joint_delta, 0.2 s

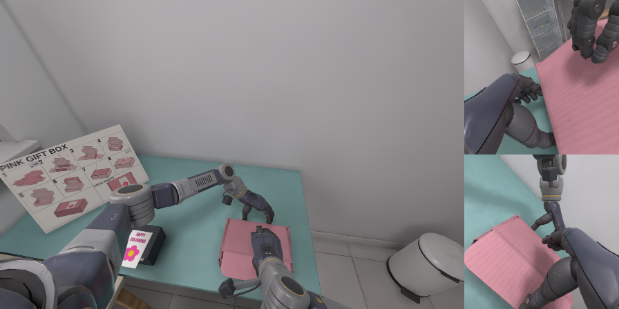R joints 50 31 -121 125 -17 -89 64, 339 -23 862, 17 0 -99, 96 21 17, 96, tips 16 -18 121, 21 106 124, 4 106 125, -12 107 122, -28 104 102. L joints 16 61 -90 47 119 -63 -68, 486 -19 781, -29 -14 -95, -7 99 -13, 70, tips 14 -5 125, 21 -89 125, 4 -89 125, -12 -90 122, -27 -90 109. Torso joints 579. Base. Camera 116 14 1448, 74 13 -66, 17 -99 0

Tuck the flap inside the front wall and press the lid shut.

R494553470480464580500500t499506502i500500501m500500500l500500500 L501499499502500499501499t501500500i501500500m500501500r500500500l500499499 B500500500
